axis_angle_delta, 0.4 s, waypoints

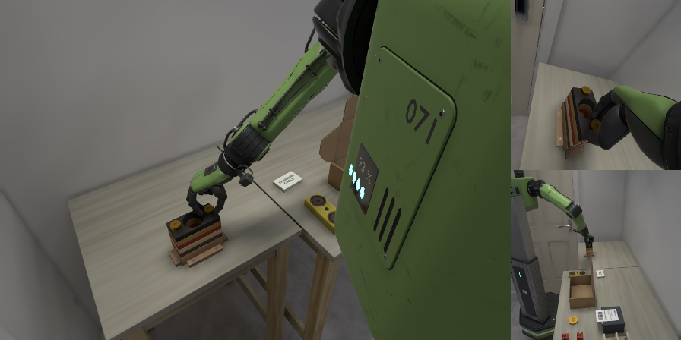R 291 -426 123, 1 -1 -100, 99 -15 1, 22, tips 16 31 123, 23 69 125, 6 68 124, -10 40 64. Base. Camera 212 136 686, -5 -78 -62, -100 8 -2

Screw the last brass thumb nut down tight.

position: 0.1 -0.1 0.1; rotation: -0.05 -0.10 0.99 19.0; gripper: 2.4; thumb: -0.1 -0.6 0.1; index: 0.0 -0.4 0.1; middle: 0.0 -0.3 0.1; ring: 0.0 0.0 0.2
base: 0.0 0.0 0.0
